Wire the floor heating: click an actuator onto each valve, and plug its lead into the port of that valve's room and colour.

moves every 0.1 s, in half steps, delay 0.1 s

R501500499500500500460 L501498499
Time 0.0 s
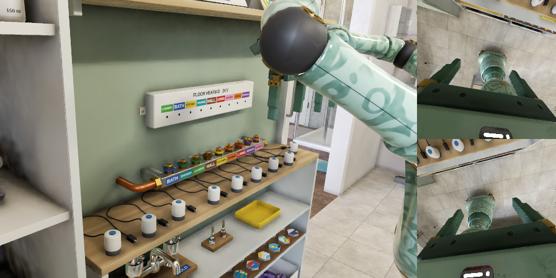C518 R597559527501600500564500576110e666513547 L546546444501600500565499576110e528504375

R512510510503502503460
R528526526507504507460
R545542545511506512482
R558554558512508516500
R562558562515508516500
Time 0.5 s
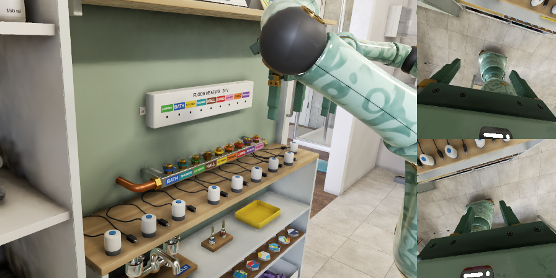C518 R606567536493599507568500574056e680520550 L546546444501600500565499576110e528504375

R563560564517510517500
R563560564518510516500
R563560564517510515500 L500500500
R565560563517508515500
R563560561517508515500
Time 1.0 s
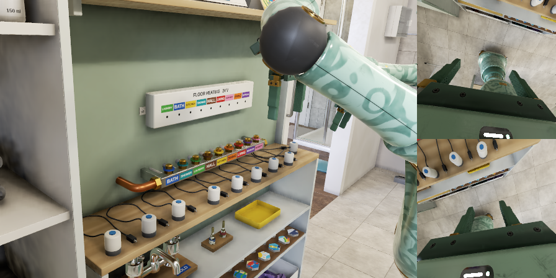C518 R623584553479595523574500568056e706534546 L546546445501600500565499576110e528504375

R557552554515508513500
R543540542512506510500
R528526526508504506500
hold
R501500501
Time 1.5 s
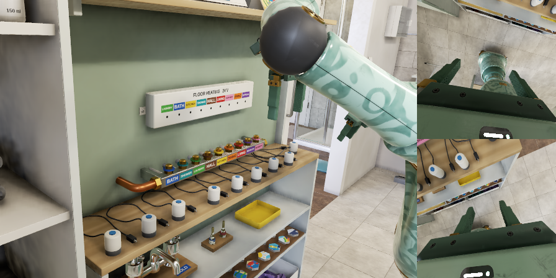C518 R633594562473591532577500564056e719541539 L546546445501600500565499576110e528504375

hold
hold
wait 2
L500500500
L497500503501502501500
L493502507506502503500
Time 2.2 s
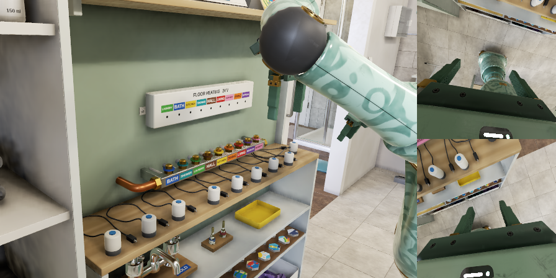C518 R633594562473591532577500564056e719541539 L545546445500600500565499576110e528504375

L488502511508504503500e499504493
L484504512510506505500e500502492
L480504516511506509500e500500492
L475504521515508510500e499504490
L471502525518512513500e497508489
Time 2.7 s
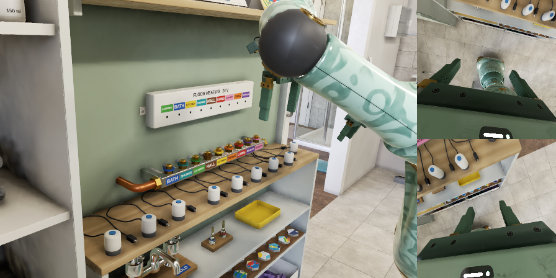C518 R632593563473591532577500564056e719541539 L541547449495599509569497573110e528505374

L465502527519514515500e496512490
L461500532521516519500e497508489
L457496536523518522500e498510486
L454492538525520526500e498510486
L449488540525524529500e496514484
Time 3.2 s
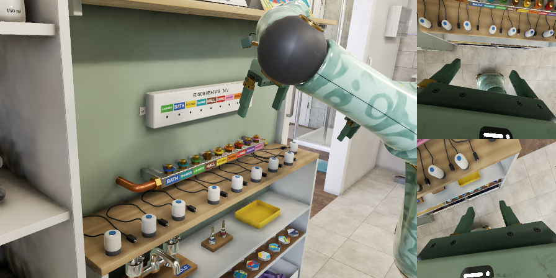C518 R633594562473591532577500564056e719541539 L531547457482594529579496561110e527507371

L445482541525528535500e496514482
L445476541527530540500e496518482
L445468541526534547500e498516480
L447460540524536552500e499514479
L451452538522538559500e499516479
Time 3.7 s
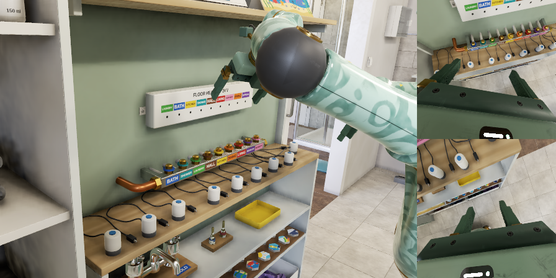C518 R632594562473591532577500564056e719541539 L516541469464574557591516537110e526511367

L458446534521540566500e499518476
L467442532518540571500e499518476
L475438526513542578500e499520476
L488436522511542584500e499522476
L501438516508542589500e501522475
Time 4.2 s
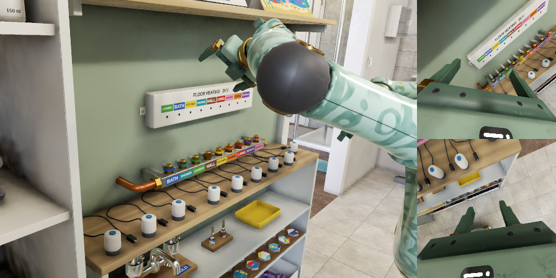C518 R632594562473591532577500564056e719541539 L507526477455536582573568510110e526515361

L515442510505540595500e501524475
L528450506503540599500e502522476
L540462501500538602500e504520475
L550476494496536606500e505520473
L558492489496534609500e505522473
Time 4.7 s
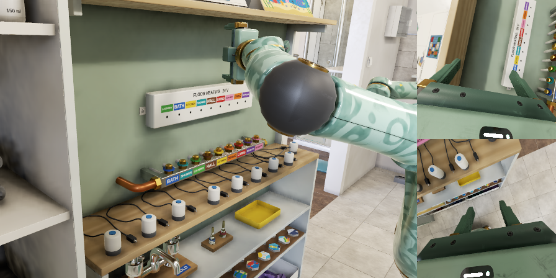C518 R632594563473591532577500564056e719541539 L513514479474499597492600498110e526520355

L563508485494532610500e505524473
L564526480491532610500
L560544476489532610500
L556562472487532609500
L549578467486532607500
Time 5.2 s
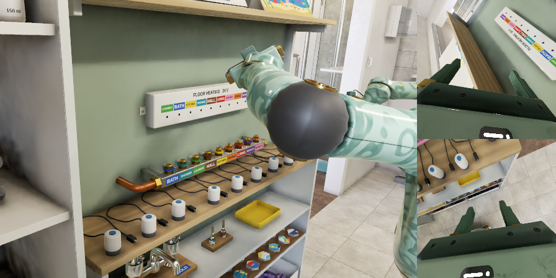C518 R632594562473591532577500564056e719541539 L530521474508498600411545508110e528525348

L539590463483532604500
L527598458480532601500
L514604454478534598500e508518479
L503608451476534594500e508522482
L490608446475534590500
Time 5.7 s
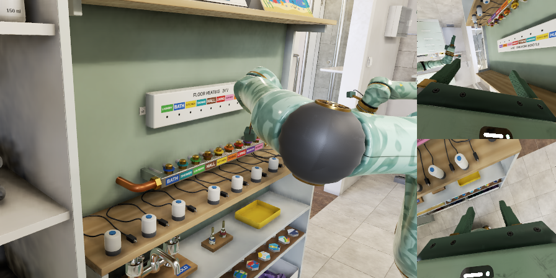C518 R632594562473591532577500564056e719541539 L537549462525536590422453541110e531531340

L479604440472534584500
L471598437470534578500
L462590434468532574500
L455580432467530567500
L452570432467528561500
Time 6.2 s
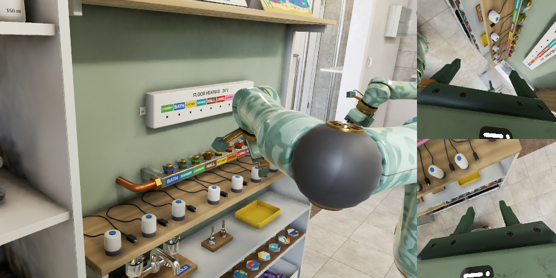C518 R632594562473591532577500564056e719541539 L528575445511571569484432572110e534535335

L451562434466526557500
L451552434466524551500
L451542436466520546500
L454534439468518542500
L458528444471516536500
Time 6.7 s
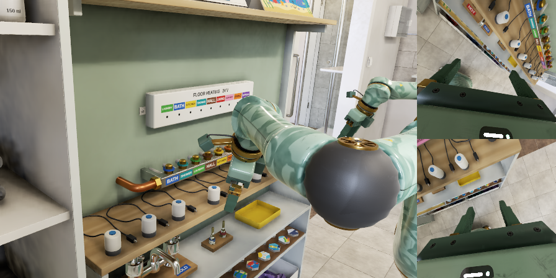C518 R632594562473591532577500564056e719541539 L515589427486588545528460587110e537538332

L462522448471514530500
L466516452474512528500
L470510457478510523500
L474508461480508519500
L478504468481506515500
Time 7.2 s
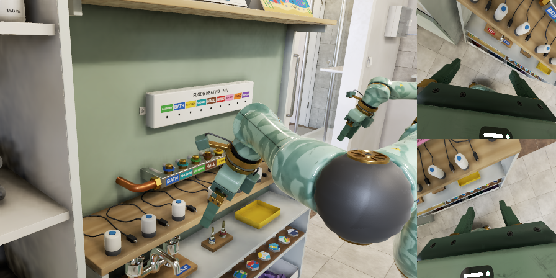C518 R632594562473591532577500564056e719541539 L507593416470591529544486589110e539540329

L484504477486504511500
L488502481490504510500
L493500487493502507500
L496500493
L499500499
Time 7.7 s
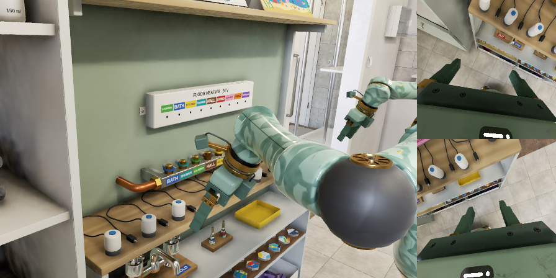C518 R632593562473591532577500564056e719541539 L503594410463591520547500588110e540541329

hold
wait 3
B502500500
B505499499
B510499499
B515498499
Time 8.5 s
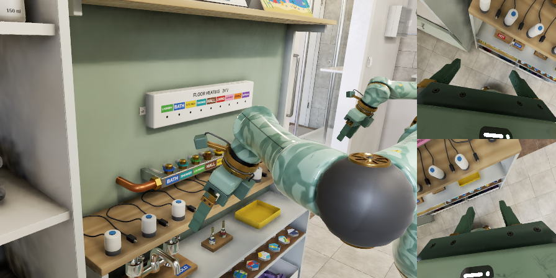C518 R632593563473591532577500564056e718541541 L502594412463591520547500588110e538541330

B520498498
B524497497
B526497497
B528496498
B529496498
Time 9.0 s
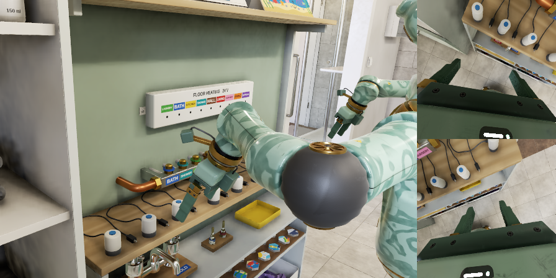C518 R626594571473591532577500564056e712541547 L495594421463591520548500588110e531541338

B529497497
B528497497
B526497497
B523497498
B520497498
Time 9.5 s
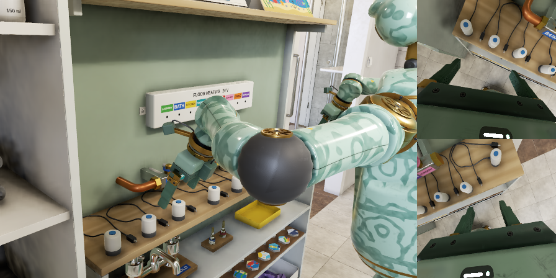C518 R617594583473591533578500563056e703541558 L484594433463591521549500587110e520541351

B516498498
B511499499
B506499500
hold
hold
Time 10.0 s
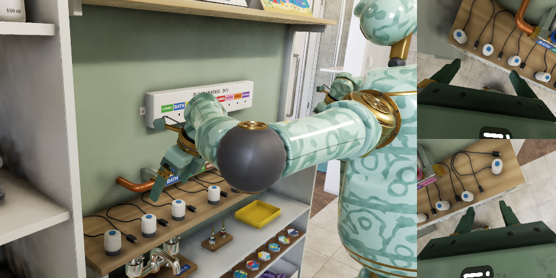C518 R612594589474591533578500562056e699541564 L479594440464591521549500587110e514541357

hold
hold
R500498500 L500498500
R501488499e501490499 L501488499e501492499
R501472499e503474497 L501472499e503476497
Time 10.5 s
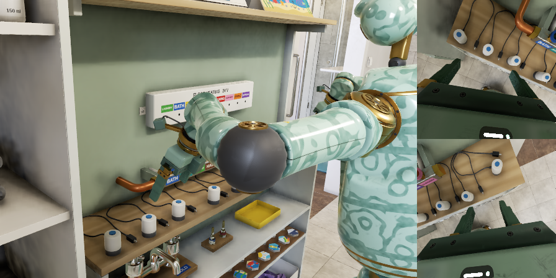C518 R613593589474591533578500562056e699541564 L479593440463591521549500587110e515540357

R500462497e501462499 L501460499e503464500
R501464499e500460497 L501462499e501462501
R500478500e499470499 L500476500e501472501
Re499486499 L499494501e501486501
Re499498499 Le501498501
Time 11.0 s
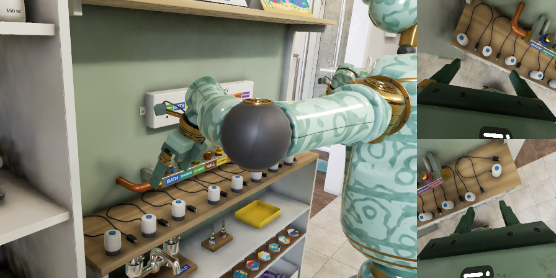C518 R613586588473591533578500563056e699533563 L480585440464591521549500587110e515533357

Re501502499 Le503502500
Re501502499 Le503502500
Re501502499 Le503502500
hold
R500500500
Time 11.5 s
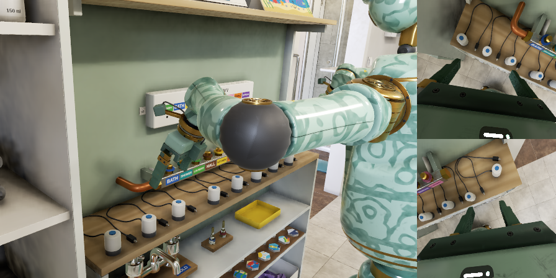C518 R613586589474591533578500562056e699533563 L479586440464591521549500587110e515533357

R499502504499508501500 L497500497500500500460
R493510516499526501500 L490508493500498500460
R487518527500548500500 L479518487500496500464
R480524537500564500500 L469526483500496500500
R479528541500574500500 L463532477500494500500
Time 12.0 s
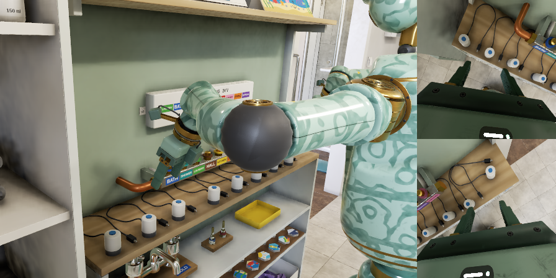C518 R611589593482591538591501541056e694532566 L476588438463591520548500588056e515533357

R477528542500578500500 L460534477499494501500
R479528544500578500500 L459534476499494501500
R479528544500578500500 L458534474500494500500
R479530544500578500500 L458536474500494500500
R477530542500578500500 L459534476501494501500
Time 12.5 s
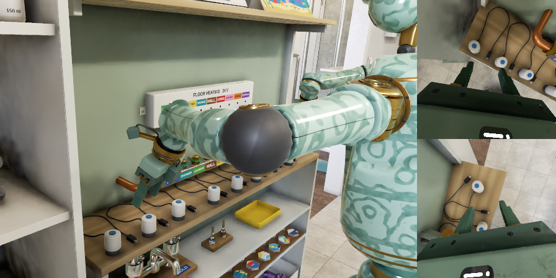C518 R605597605513591540595500470056e670530575 L465598432462591518543500590056e515535357

R480530542500578500500 L460534477501494501500
R480528542501578501500 L462536479500494500500
R480530542501576501500 L465536484499494501500
R483534542500572500500 L473534493
R489538540500564500500 L480530497
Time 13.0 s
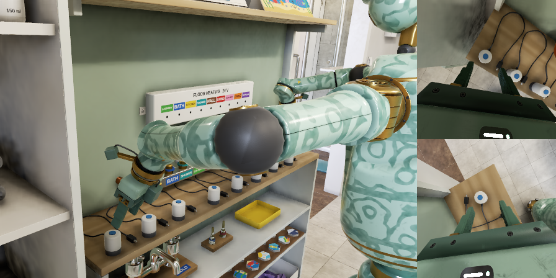C518 R599605617536591521551500414056e645536576 L455608427461591516538500593056e513536359

R501544530501546501500 L486524500
R510542518501526501500 L492516500
R510526510501510501500 L497508500
L499502501
R501500501 L500500500
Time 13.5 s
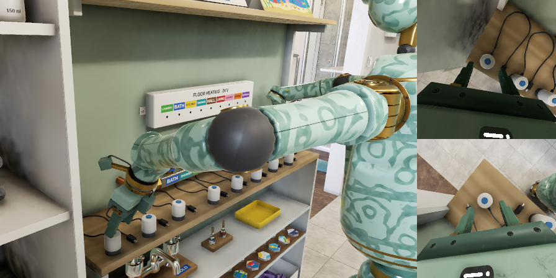C518 R599614623541591509522500402056e629545572 L452613427461591516538501593056e511536362

R501500501501500499500
hold
hold
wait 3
R501496499
L501498499
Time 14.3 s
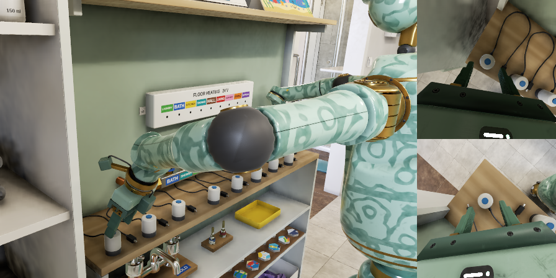C518 R600615623542590510522500403056e629545572 L452613427461591516538501593056e511536362

hold
hold
R503502500 L499502501
R511514503 L494514503
R520526506 L489528506
